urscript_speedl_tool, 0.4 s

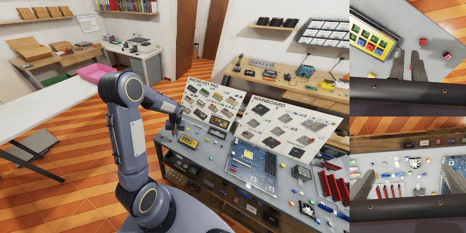R 585 427 -25, 0 100 0, -86 0 51, 110. L 3 619 442, 0 100 0, -100 0 5, 11. Base. Camera 695, 0 71 70, 100 0 0

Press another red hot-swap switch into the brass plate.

speedl(in_tool([-0.002, 0.001, 0.000, 0.00, 0.00, 0.00]), a=5) # right
rq_move(0) # right
speedl(in_tool([0.000, 0.069, 0.050, 0.01, 0.00, -0.33]), a=5) # left
rq_move(230) # left
set_base([0.000, 0.000, 0.000])
